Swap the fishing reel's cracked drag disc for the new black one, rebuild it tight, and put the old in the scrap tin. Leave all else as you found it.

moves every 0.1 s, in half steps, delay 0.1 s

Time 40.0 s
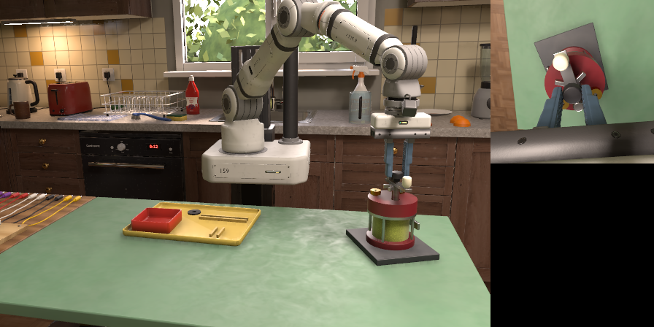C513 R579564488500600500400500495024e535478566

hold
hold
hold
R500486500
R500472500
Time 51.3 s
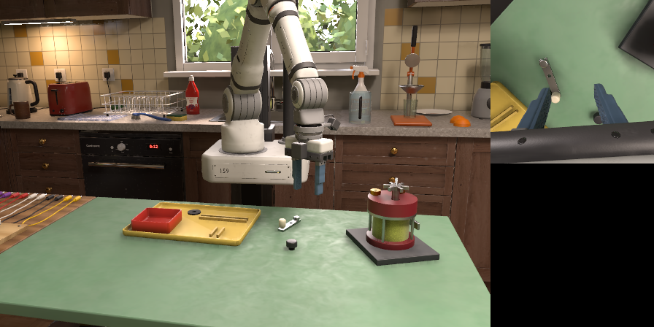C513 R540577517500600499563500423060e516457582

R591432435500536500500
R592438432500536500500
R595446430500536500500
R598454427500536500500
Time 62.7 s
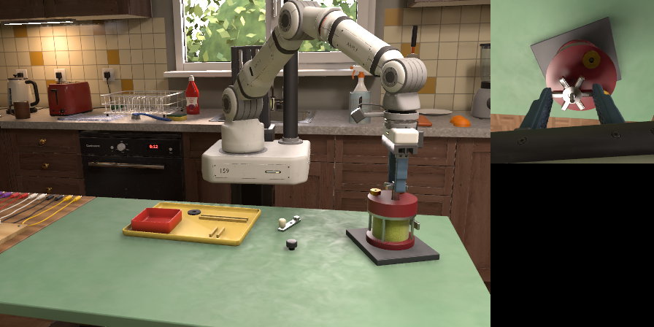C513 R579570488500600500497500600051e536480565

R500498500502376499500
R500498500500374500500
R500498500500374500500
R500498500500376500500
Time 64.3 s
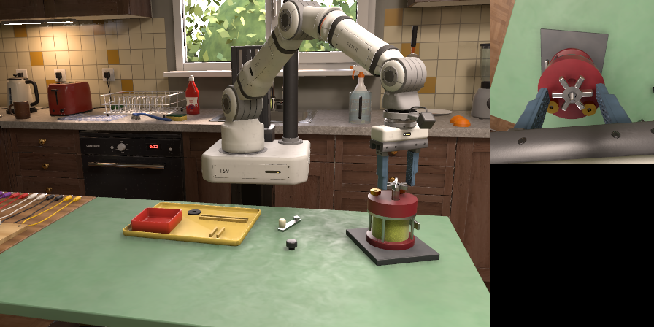C513 R579570488500600500405500468060e536480565

R500500500500592500500
R498500501500616500500
R498500501500620500500
R500500500500620500500
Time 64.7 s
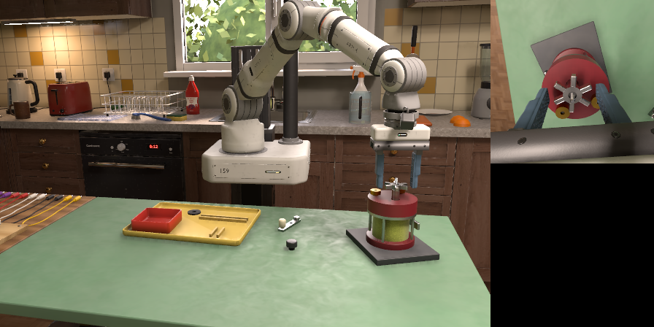C513 R579570488500600500402500519060e536480565

R500500500501622502500
R500500500501622502500
R501500502500622500500
R501498502498620501500
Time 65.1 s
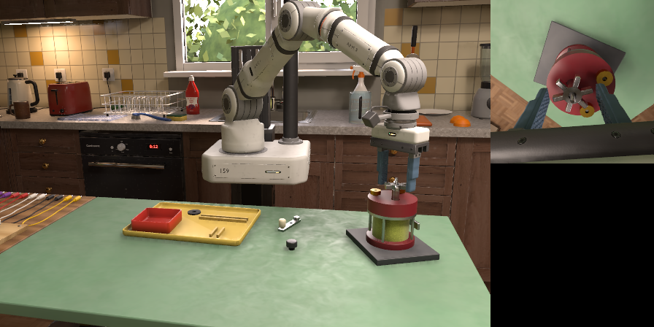C513 R579570488500600500450500586060e536481564

R500498500500620500500
R500500500500620500500
R498500501500622500500
R500498500500622500500
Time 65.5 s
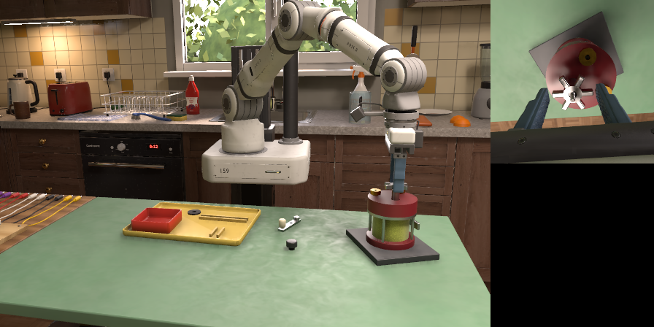C513 R579570488500600500541500591060e536480565

R500498500500622500500
R500500500500622500500
R500500500500620500500
R501500502500620500500
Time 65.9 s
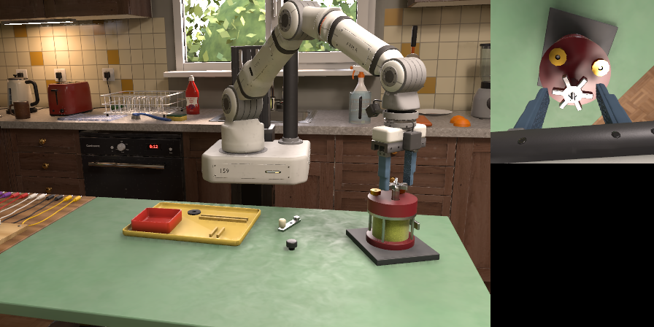C513 R579570488500600500596500529060e536480565

R500500500500622500500
R500500500501622502500
R500500500500614500460
R500500500500574500460
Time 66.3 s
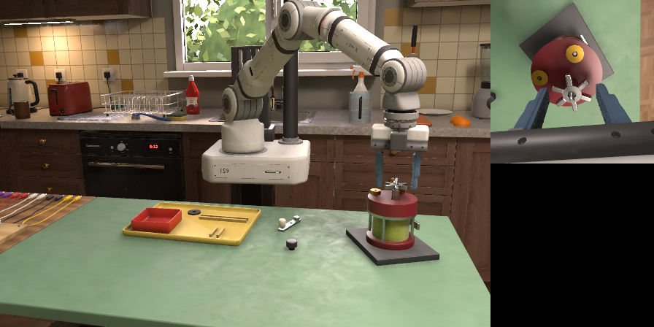C513 R579570488500600500585500447060e536481564

R498498501500530500460
hold
R500500500500500500460
R500500500500500500490
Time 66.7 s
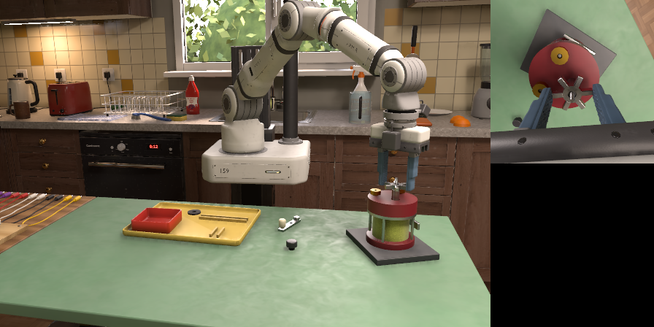C513 R579570488500600500571500430051e536481565

R500500500500492500490
R500500500500452500490
R500500500500410500500
R500500500500384500500
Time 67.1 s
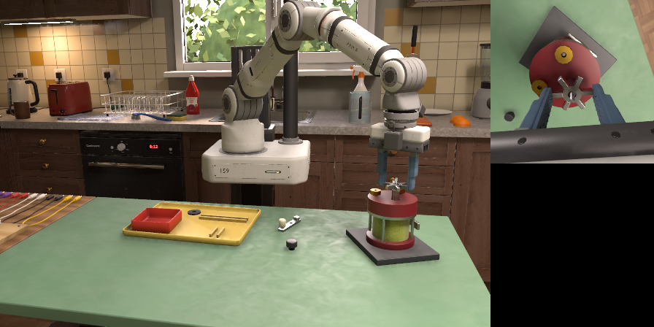C513 R579570488500600500589500455051e536481565

R500500500500380500500
R500500500500378500500
R500500500500378500500
R500500500502378499500
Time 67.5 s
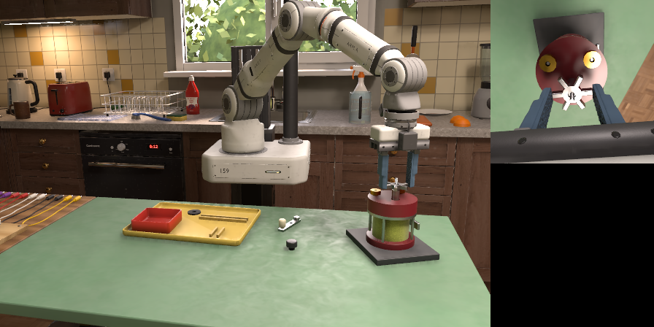C513 R579570488500600500593500537051e536480565

R498500501502380499500
R498500501502380499500
R498500501502378499500
R498500501502378499500
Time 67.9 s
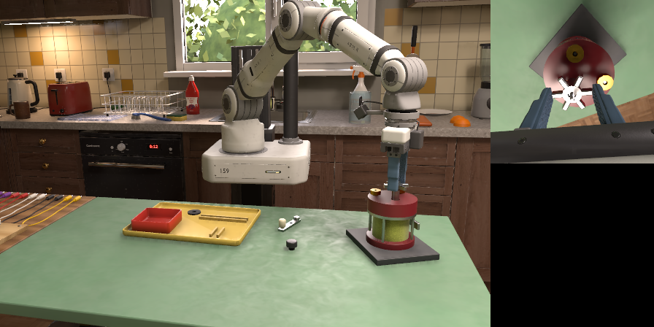C513 R579570488500600500534501594051e536480565

R498500501502378499500
R498500501502378499500
R497500499502378499500
R499500498503380501500
